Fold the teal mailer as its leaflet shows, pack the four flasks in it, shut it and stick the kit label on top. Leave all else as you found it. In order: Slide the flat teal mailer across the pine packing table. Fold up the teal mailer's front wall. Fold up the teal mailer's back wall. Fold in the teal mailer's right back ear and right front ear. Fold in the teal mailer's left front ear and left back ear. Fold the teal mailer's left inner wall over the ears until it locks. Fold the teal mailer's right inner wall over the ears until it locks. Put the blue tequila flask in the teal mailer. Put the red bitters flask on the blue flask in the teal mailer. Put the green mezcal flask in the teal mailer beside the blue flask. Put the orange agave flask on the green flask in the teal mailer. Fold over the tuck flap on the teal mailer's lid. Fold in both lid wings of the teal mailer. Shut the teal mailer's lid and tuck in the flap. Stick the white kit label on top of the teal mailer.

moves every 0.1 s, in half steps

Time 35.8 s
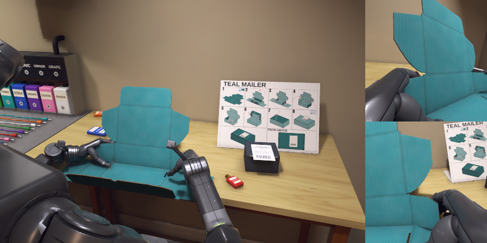C523 R491638465445569547551483584071t515504624i521590625m504590625r488590621l473589609e523628346 L429644493586547479456545422074t523495625i521407626m504406625r487405621l472404606e341649419

R436480484487492505500i501499500 Lt490509498m500499500
R434488502489492503500i501498500 Lt488510498
R445496510490492505500 Lt487510498
R480504495i501497500 Lt485511497
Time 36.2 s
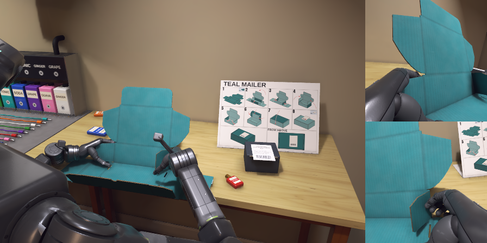C523 R479636463441570539547491588071t515504624i521590625m504590625r488590621l473589609e521628351 L429644494586547479456545422076t522496625i521405626m504406625r487405621l472404606e341649419

R516514474 Lt484512497
R539520460499498499500i501498500 Lt483512497
R543518458 Lt482512496
R561508463i500500501 Lt481513496
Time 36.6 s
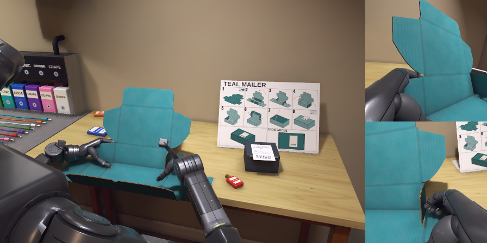C523 R485639457440571537546492589070t515504624i522588625m504590625r488590621l473589609e524628344 L429643493586547479456545422077t521498625i521405626m504406625r487405621l472404606e341649419

R578498468 Lt480513495
R591496469i499501500e535466450 Lt480514495
R586496462 Lt479514495
R556496445 Lt478515494
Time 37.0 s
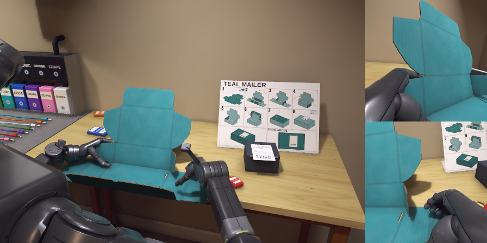C523 R502639449440571537546492589071t515504624i521589625m504590625r488590621l473589609e530622333 L429643493586547479457545422078t519498625i521406626m504406625r487405621l472404606e341649419

R517498428i500501500 Li500499499
R470514432 Lt477514494
R440526453 Lt477514493
R444514493 Lt477514493i501497499
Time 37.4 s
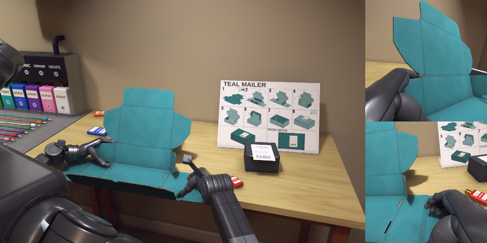C523 R499642436440571537546492588071t515504624i521590625m504590625r488590621l473589609e531623321 L429643493586546479457544422076t518497625i520407625m504406625r487405621l472404606e341649419

R469490531
R493476556
R503474565 Lt480514493i502496499
R493480561 Lt482513494i502496500
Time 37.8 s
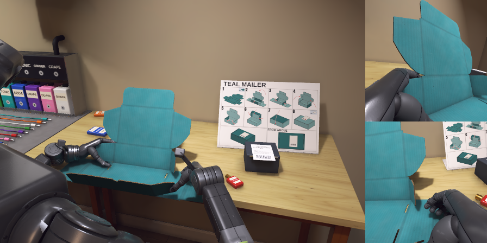C523 R495638445440571537546492589073t514502624i521590625m504590625r488590621l473589609e530624330 L429643493586546479457544421076t518497625i520407625m504406625r487405621l472404606e341649419

R477488558499498499500t501502500 Lt480513494i502495500
R468498552490488493500t502503500 Lt486514495
R468506550482474487500 Lt484513495
R470510548478468483500t502503501 Li502500500
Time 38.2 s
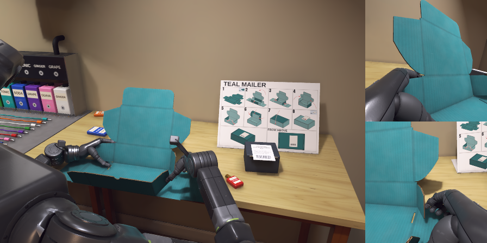C523 R491637454440574530540495592072t515503624i521590625m504590625r488590621l473589609e527622345 L429643493586546480458545421079t519498624i521403625m504406625r487405621l472404606e341649419

R471510544479468484500 Lt485513495
R479504526487480488500 Lt487513495
R491500510 Lt488514495i500500499
Lt489513495i500501499
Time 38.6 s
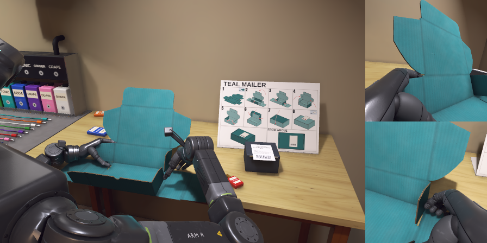C523 R486639461444582510522504597070t515505625i521590625m504590625r488590621l473589609e525617357 L429644494586546480457545422079t521499624i522404625m504406625r487405621l472404606e341649419

R499500499500500500500 Lt489513496i499500500
hold
hold
R478500507493488496500
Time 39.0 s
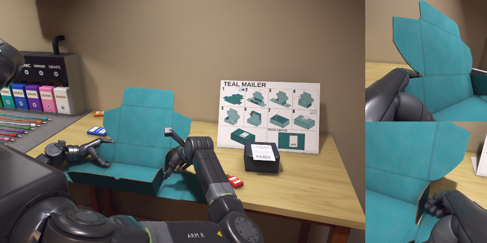C523 R486640461444582510522504597070t515505625i521590625m504590625r488590621l473589609e525617357 L429644494586547480457545422079t522499623i521404625m504406625r487405621l472404606e341649419

R458502513485478489500t500497500i501502500m500503501r500503500l499505498 Li500501500
R452502513490482491500t500496499i501503500m500503500
R461504510496492496500t500495499i501504500m500503500r500503500l499505498
R469504507t500494500i501506500m500503500r500503500l499506498e492496515
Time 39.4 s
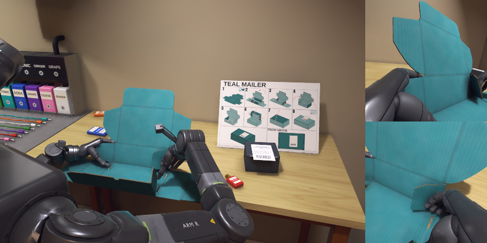C523 R480640462448585498512509599074t515502624i521591626m504592625r488593621l473591609e521614365 L429644494586547480457545422079t522499624i521405625m504406625r487405621l472404606e341649419

R471502506t501495500m500502500
R475500504t501495500i500504500m500504500r500503500l500505498
R478500504t501496500m500505500r500503500l500504498
R480500504t501497500m500506500l500502499
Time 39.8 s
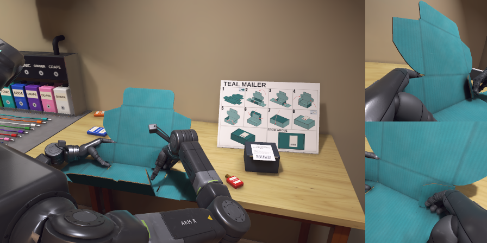C523 R474641464448585498512510599086t514495624i521598626m504595625r488596621l473597606e520614367 L429644494586547480457545422079t522499624i521405625m504406625r487405621l472404606e341649419

R480500504t502497500i500501500m501506500r500503500l500502499
R482500505m501505500r500502500
R482500505t502498500i500502500m501505499r500502500l499504498
R483498504
